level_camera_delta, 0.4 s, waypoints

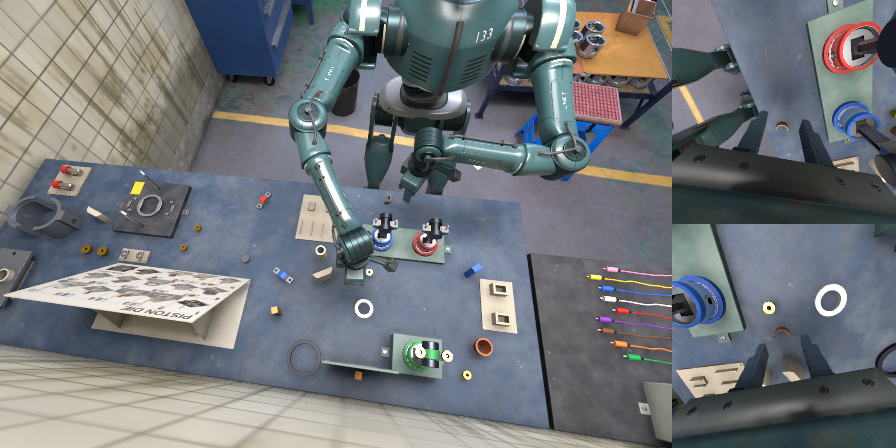R 19 795 221, 0 100 1, -5 1 -100, 46. L 192 764 445, 2 100 0, -61 1 -79, 45. Base. Camera 1697, -3 91 41, 100 4 0

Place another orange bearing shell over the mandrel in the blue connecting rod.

R501504501500500500500 L451535526499484501500 B500500500
